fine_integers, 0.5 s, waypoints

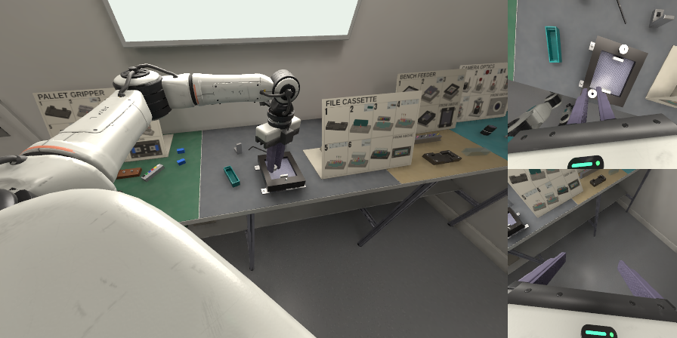R 327 -328 324, 56 4 -83, 0 -100 -5, 128. L 510 239 111, 0 0 -100, 96 -29 -1, 20. Base. Head 36 45. Camera 136 48 513, 57 42 -71, 59 -80 0
32661,-32781,32363,-29605,223,-8970,12800,50982,23937,11136,-25172,-18703,25,2041,0,0,0,6360,7847

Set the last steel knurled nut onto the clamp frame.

32643,-32759,32375,-29595,216,-8971,12800,52383,19231,9288,-17344,-26232,45,34,4,2,0,6336,7842
